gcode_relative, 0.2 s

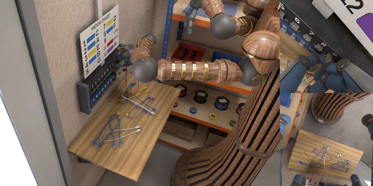R 355 -166 592, -19 15 -97, 43 90 5, 195, tips 0 -110 179, 109 0 179, 0 109 179, -109 0 179. L 786 11 326, 65 -4 -76, 76 -5 65, 0, tips 0 -21 147, 12 -6 181, 0 24 105, -15 -4 182. Base. Camera 266 1226 1254, 22 -72 -66, -94 -34 5

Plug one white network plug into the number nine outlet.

T2 G91 G1 X-2.1 Y-0.2 Z0.0
